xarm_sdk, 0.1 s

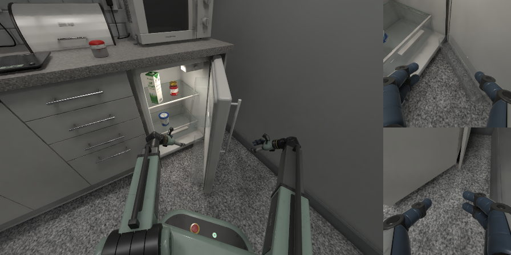R 766 -237 333, 33 64 -69, 89 -46 0, 54, tips 0 -36 146, 12 35 147, -12 35 147. L 622 280 397, 66 -24 -71, -33 -94 1, 99, tips 0 59 145, 12 -58 147, -12 -58 147. Camera 41 22 1090, 72 19 -67, 26 -97 0
right.set_servo_cartesian([766.5, -237.1, 333.4, -179.9, -46.0, 62.8])
right.set_gripper_position(366)
right.move_thumb(0.0, -36.3, 145.6)
right.move_index(11.5, 35.1, 146.5)
right.move_middle(-11.5, 35.1, 146.5)
left.set_servo_cartesian([622.0, 280.0, 397.4, 179.4, -44.8, -19.1])
left.set_gripper_position(670)
left.move_thumb(0.0, 58.8, 145.2)
left.move_index(11.5, -57.7, 146.5)
left.move_middle(-11.5, -57.7, 146.5)

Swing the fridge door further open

right.set_servo_cartesian([766.5, -237.0, 333.1, -179.9, -46.1, 62.8])
right.set_gripper_position(370)
right.move_thumb(0.0, -36.6, 145.6)
right.move_index(11.5, 35.5, 146.6)
right.move_middle(-11.5, 35.5, 146.6)
left.set_servo_cartesian([634.6, 217.2, 395.5, 179.9, -44.9, -19.4])
left.set_gripper_position(673)
left.move_thumb(0.0, 59.0, 145.2)
left.move_index(11.5, -58.4, 146.0)
left.move_middle(-11.5, -58.4, 146.0)
